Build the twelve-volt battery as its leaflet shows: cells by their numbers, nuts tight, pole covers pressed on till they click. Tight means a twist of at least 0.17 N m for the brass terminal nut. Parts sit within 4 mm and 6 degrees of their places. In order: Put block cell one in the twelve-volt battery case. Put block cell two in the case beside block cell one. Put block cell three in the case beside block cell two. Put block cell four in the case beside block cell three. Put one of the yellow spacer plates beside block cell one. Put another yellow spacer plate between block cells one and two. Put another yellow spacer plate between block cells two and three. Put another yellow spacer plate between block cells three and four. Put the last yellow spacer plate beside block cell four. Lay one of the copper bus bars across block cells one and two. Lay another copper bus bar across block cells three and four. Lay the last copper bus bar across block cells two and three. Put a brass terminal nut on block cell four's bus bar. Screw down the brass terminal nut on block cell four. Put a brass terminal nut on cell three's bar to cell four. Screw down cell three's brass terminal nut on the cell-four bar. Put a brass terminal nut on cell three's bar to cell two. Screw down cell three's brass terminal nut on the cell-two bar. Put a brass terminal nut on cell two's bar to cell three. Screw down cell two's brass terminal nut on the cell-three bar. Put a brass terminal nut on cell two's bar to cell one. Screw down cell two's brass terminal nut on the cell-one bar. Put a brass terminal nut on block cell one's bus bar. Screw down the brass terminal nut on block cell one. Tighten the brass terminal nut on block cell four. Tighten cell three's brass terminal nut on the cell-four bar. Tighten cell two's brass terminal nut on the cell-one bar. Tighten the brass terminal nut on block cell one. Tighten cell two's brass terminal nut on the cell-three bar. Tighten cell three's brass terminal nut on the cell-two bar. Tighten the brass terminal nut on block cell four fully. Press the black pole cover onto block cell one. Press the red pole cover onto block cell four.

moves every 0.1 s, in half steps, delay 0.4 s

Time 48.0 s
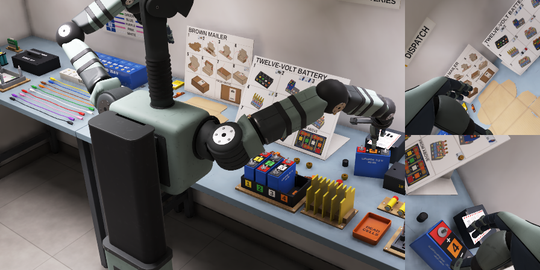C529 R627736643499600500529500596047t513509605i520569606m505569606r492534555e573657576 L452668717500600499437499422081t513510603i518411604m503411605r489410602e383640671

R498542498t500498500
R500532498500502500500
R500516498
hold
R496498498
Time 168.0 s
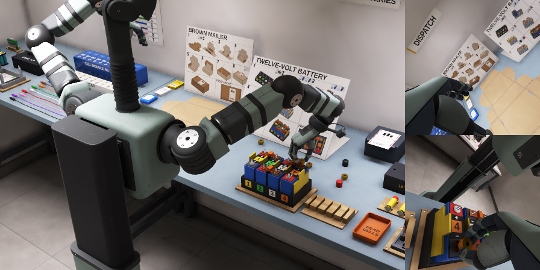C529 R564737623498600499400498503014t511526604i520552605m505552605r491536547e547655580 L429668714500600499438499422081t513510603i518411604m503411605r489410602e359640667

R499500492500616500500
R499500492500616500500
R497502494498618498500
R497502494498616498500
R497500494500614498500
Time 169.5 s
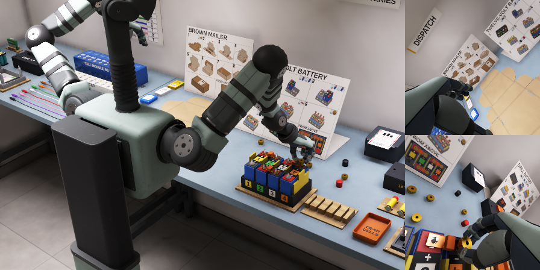C529 R563737622499600500599501511013t513527604i521554605m505552605r491536547e531632582 L428668714500600499438499422081t513510603i518411604m503411605r489410602e360640667

R502500498500618500500e480564568
R502500496500616500500e470566569
R502500498500616500500t501516495m500494498e470574565
R504500498500616502500e483586552
R504500496500616502500
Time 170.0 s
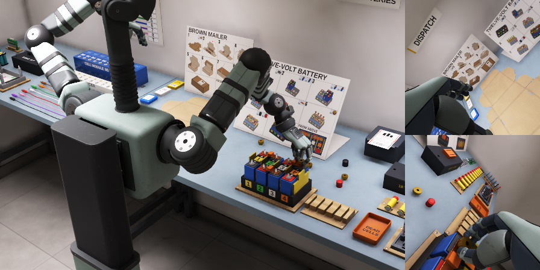C529 R564737623500600500556500417013t514526604i520553605m505551604r491536547e525645603 L428668714500600499438499422081t513510603i518411604m503411605r489410602e360640667

R504500496500616500500
R504500496500614500500e546550480
R503500494502614502500e566510452
R503500492502616502500e576494433
R503498494500596502500e564492436
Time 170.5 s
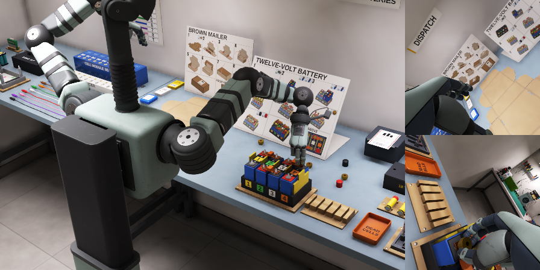C529 R564737623500600499453499412013t513526604i520553605m505552605r491536547e523666614 L428668714500600499438499422081t513510603i518411604m503411605r489410602e360640667

R503498494500550502500
R501498494500514500500
hold
hold
R499496494500496500500t502508498i499495499m500496499
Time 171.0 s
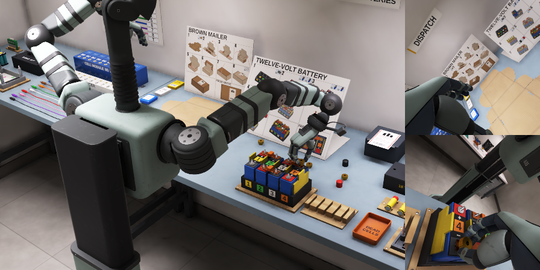C529 R564737623498600500403498477013t512527604i520553605m505552605r491536547e537666601 L429668714500600499438499422081t513510603i518411604m503411605r489410602e359640667

R499494492500494500500t500501500i500499500m500499500
R499494492502486500500t500499500i500501500m500501500
R497496494502474500500
R498498496500440498500i500501500m500501500
R498500498500404498500t500500499i500501500m500501500
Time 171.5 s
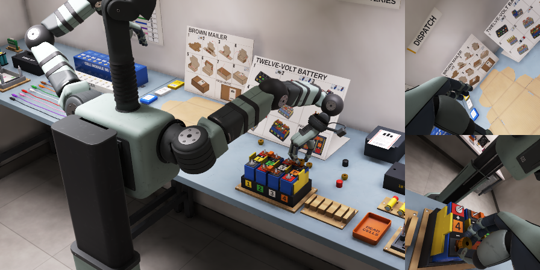C529 R564737623498600499403498477014t512526605i520554605m505553605r491536547e537666601 L429668714500600499438499422081t513510603i518411604m503411605r489410602e359640667

R498498498500388500500t500497500i500504500m500504500
R498498498500386500500t500496500i500503500m500503499
R500498498500386500500t500496500i500501500
R500498496500386498500t500498500
R500498496502386498500i499500500r500499504
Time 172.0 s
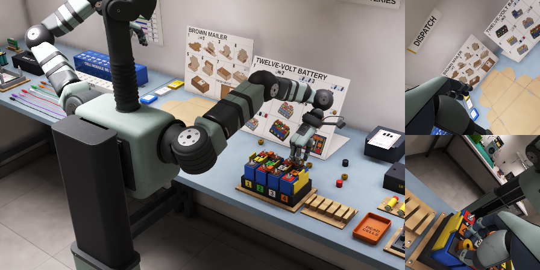C529 R564736623499600499429499430018t512524604i521555605m505555606r491536547e531662606 L429668714500600499438499422081t513510603i518411604m503411605r489410602e359640667

R498500498502386500500i500501500
R498500496500386500500i500501500r501499504
R500500496500388498500i500501500r501499504e474448474
R502500498500388498500r500499504
R502500496500386500500r500499504
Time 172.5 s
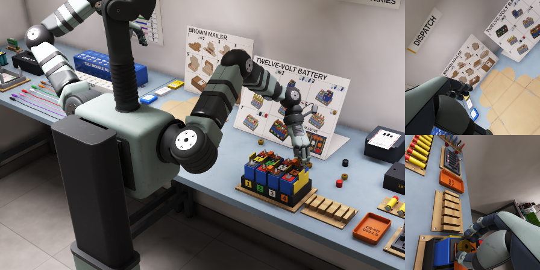C529 R564736622499600500527500404025t512520604i520557605m505558605r491535549e514647612 L428668714500600499438499422081t513510603i518411604m503411605r489410602e359640667

R500498496502386500500
R500498498502388500500
R502498498502394500500
R502500498502400500500
R502500496500404498500
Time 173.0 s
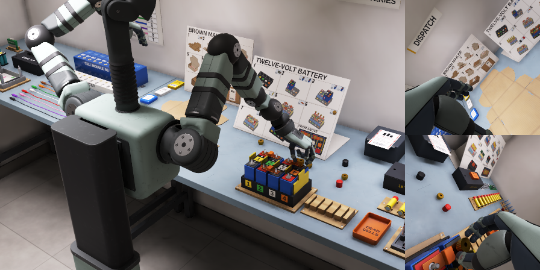C529 R564737622499600499599501487025t512520604i520558605m505558605r492534555e506630603 L428668714500600499438499422081t513510603i518411604m503411605r489410602e360640667

R502498496500404498500
R502498496500402500500
R502498498502394500500
R500500498502388500500
R500500498500386500500
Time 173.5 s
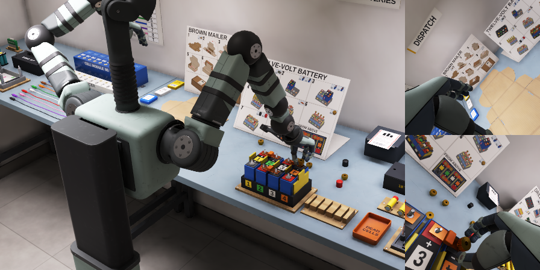C529 R563737622499600500576501566025t512520604i520558605m505558605r492533556e518626588 L429668714500600499438499422081t513510603i518411604m503411605r489410602e360640667

R500500498500384500500
R500498500502384500500
R500498498502386500500
R498500498500384500500
R498500498500384500500
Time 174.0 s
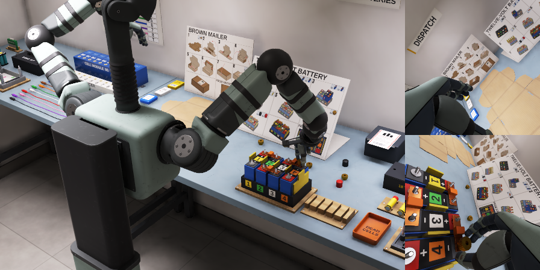C529 R564736622498600500474500597025t512520604i520558605m505558605r492533556e538636574 L429668714500600499438499422081t513510603i518411604m503411605r489410602e360640667

R500500498500386498500
R502498496500388498500
R500498496500388498500e503570536
R500498496500386498500
R496498500498386498500e468512565
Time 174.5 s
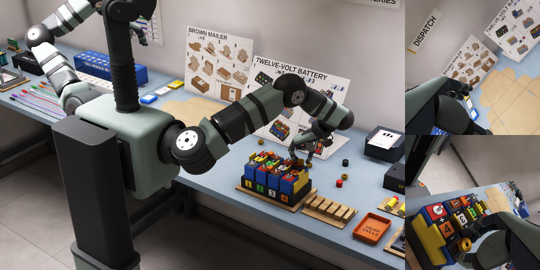C529 R564736623498600500403498523025t512520604i520558605m505558605r492533556e548658580 L429668714500600499438499422081t513510603i518411604m503411605r489410602e360640667

R496500500498386498500e449486577
R496498500500392498500e435476582
R498496498500402500500
R498494496498440500500e464504541
R499500494498478500500
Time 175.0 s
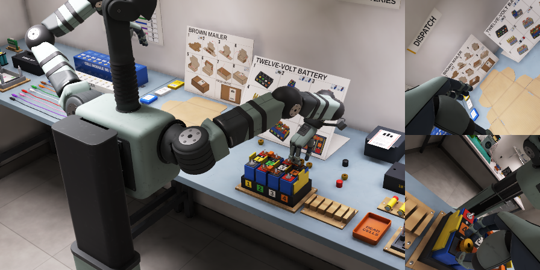C529 R565737623499600500432499426025t512520604i520558605m505558605r492533556e542666594 L429668714500600499438499422081t513510603i518411604m503411605r489410602e359640667

hold
hold
R498500496502506500500t500502500i500499500m500499500
R496502496502512500500t500505500i500496500m500496500e500494498
R498502496500528500500
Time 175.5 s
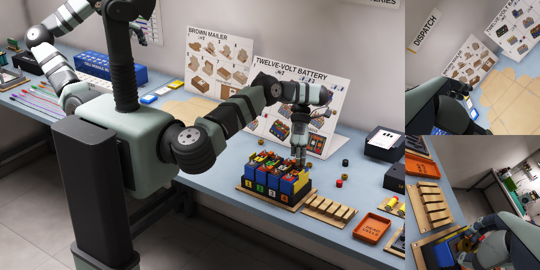C529 R564736623500600498474498404025t512520604i520558605m505558605r492533556e534665604 L428668714500600499438499422081t513510603i518411604m503411605r489410602e359640667

R499500494500548500500t500505500i500495500m500496500
R501500494500576500500t501500500i500499500m501500500
R501500494500600500500t502511497i499495499m500496499r500500499
R499498494500610502500t503519493i499492497m500492496r500500497
R498498496502612500500t502522491i498490496m499489495
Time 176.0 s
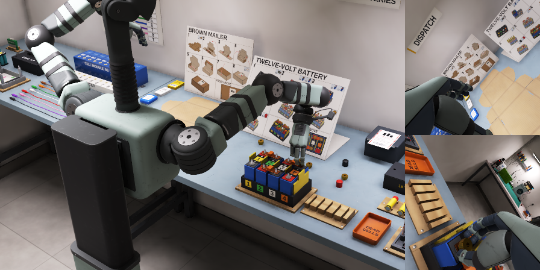C529 R564737623499600499454499411018t512524605i520554605m505555605r492533556e536663601 L428668714500600499438499422081t513510603i518411604m503411605r489410602e360640667

R498498496500612500500t502517494i499494498m500491496
R498496496500612500500t501517494i499493498m500490496r500500498
R498496498500612500500r500500498
R498496498500610500500r500500498
R498496498502610500500t501516494i499494498r500500498
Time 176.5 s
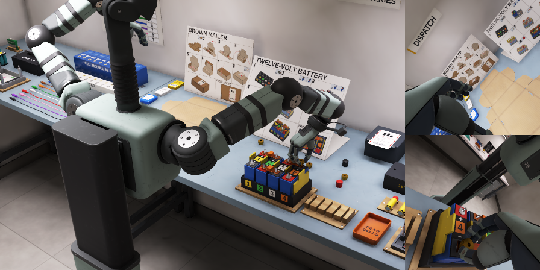C529 R564737622499600499402499480012t513528603i519552604m505555605r492534553e545659587 L429668714500600499438499422081t513510603i518411604m503411605r489410602e360640667

R498498500502610500500t501514495m499491497r500500498e489450429
R500498500500612500500i499495498r500500498
R500496500500612500500t501513495r500501498
R500498500500612498500t502515495i499494498m499490496e472458480
R500498500500612498500t501512496i499495498m499491496
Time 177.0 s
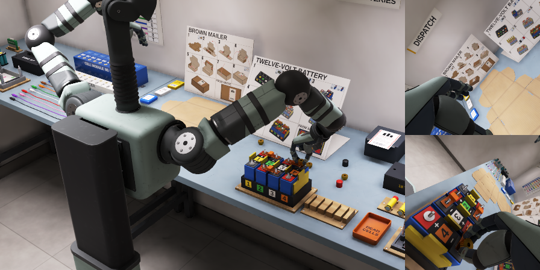C529 R563737622498600500441499581013t513528604i520551605m506555605r492534550e546643564 L429668714500600499438499422081t513510603i518411604m503411605r489410602e360640667

R502496500500608500500t501515495i499493498m499490496r500501499
R502498500500606500500t501514495i499494498
R502498498500600500500t501515495i499493498m500490496r500501499
R500498498500596500500r500501499
R502498498500596500500t501516495m500489496
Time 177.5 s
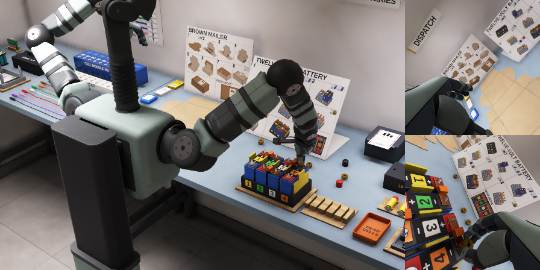C529 R563737623498600500539500592013t513528604i520552604m505555605r492535548e539633560 L429668714500600499438499422081t513510603i518411604m503411605r489410602e360640667

R502498498500600498500t500514495m500490496
R502498496500604500500
R502498496500610500500t500513496i499495499m500491497
R501498494500612500500
R501498494500614498500t500512496
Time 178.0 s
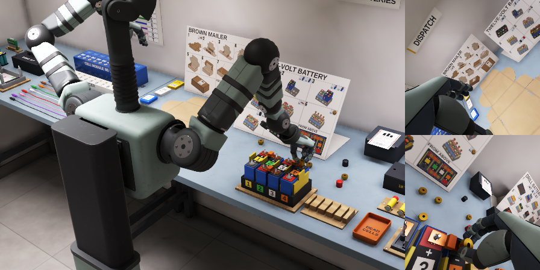C529 R563737623499600500597501525013t513527604i520551605m505554605r492536547e525629585 L429668714500600499438499422081t513510603i518411604m503411605r489410602e360640667

R501498494500614500500t500511496m499492496
R499498494500614500500i499496499m499492497
R499498492500614500500t500512496i499496498
R499498492500612502500t500514495i499496498
R497498492500612502500t500516495i499495498m500492497e498586542
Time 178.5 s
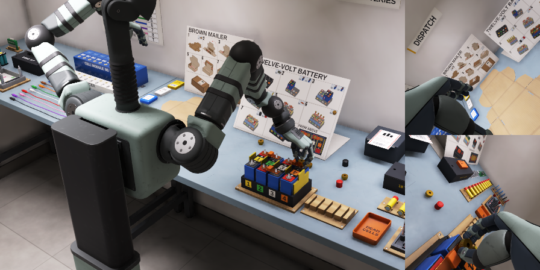C529 R564737623500600500571500430013t513527604i520551605m505554605r492536547e520640603 L429668714500600499438499422081t513510603i518411604m503411605r489410602e360640667

R497498494502612502500t501518494m500492496e503582530
R497496494500612500500t501519493i499494498m500491496
R499496494500612502500e541554486
R499498494502610502500t500516495i499495499m500492497e560518458
R499498494502612502500t500511497i499497499m500493497e571500439
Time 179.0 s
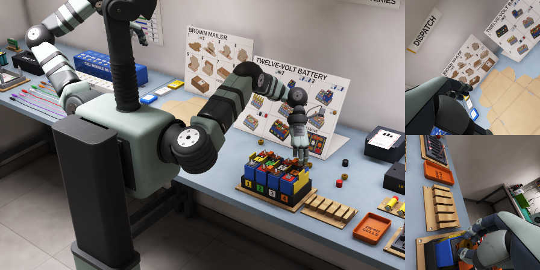C529 R564737623500600499474499403013t513526604i520550604m505553605r492536547e522661613 L429668714500600499438499422081t513510603i518411604m503411605r489410602e359640667

R498496496500600502500e563494438
R498496496498556502500t500510497
R500496498500518500500i499497499
Rt501509497
hold
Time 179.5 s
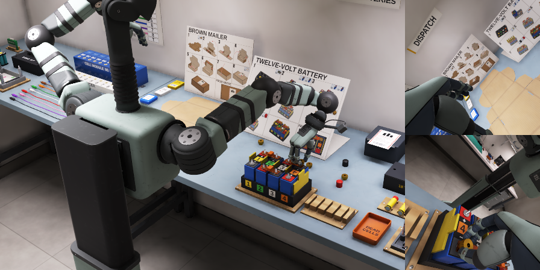C529 R564737622499600500407499463013t512527604i520551605m505554605r492536547e533667605 L429668714500600499438499422081t513510603i518411604m503411605r489410602e359640667

Rt501510497
Rt501511497
R498496496500498500500t500505499i500498500m500497499
R496494498500496500500t500499500i500501500m500501500e500490496
R496494498500488500500e500488498
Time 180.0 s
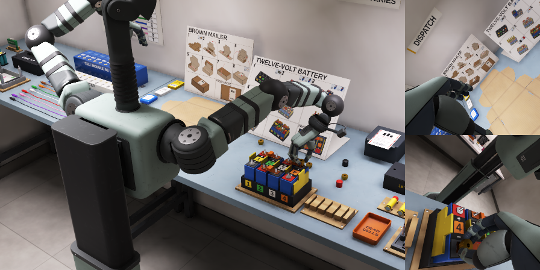C529 R564737622499600500402499478014t512526604i520551605m506555605r492536547e538666601 L429668714500600499438499422081t513510603i518411604m503411605r489410602e359640667

R498496496502480500500t500499500i500501500m500501500
R498498498500452498500i500501500m500501500
R498500498500414498500t500499500i500502500m500502500
R498498500500392500500t500497500i500503500m500503500
R496498498500386500500t499497499m500502500
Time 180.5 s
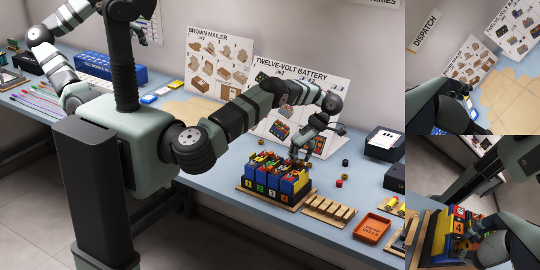C529 R564736622499600500405499470017t512524605i520553605m506556605r492536547e537664600 L429668714500600499438499422081t513510603i518411604m503411605r489410602e359640667

R498498498500386498500i500502500
R500498496500386498500t500498500i500502500r500499504
R500500496500388500500i500502500
R500500496500386500500r500500505
R500500498502386500500r500499505
